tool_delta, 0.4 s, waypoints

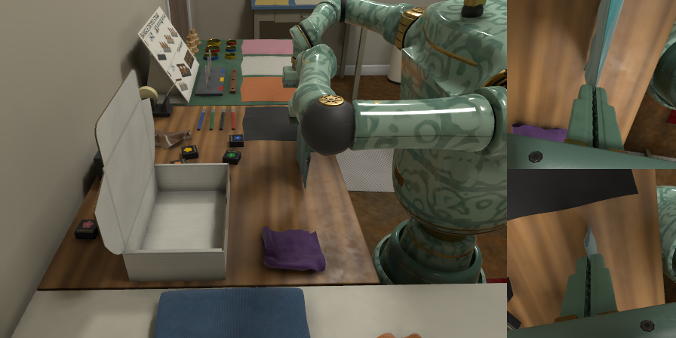R 137 511 1057, 0 100 1, 100 0 0, 2. L 139 511 837, 1 100 -1, 100 -1 0, 2. Base. Camera 648, 0 57 82, 100 0 0

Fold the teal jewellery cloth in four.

R500500500500500500498 L500500500500500500498 B500500500
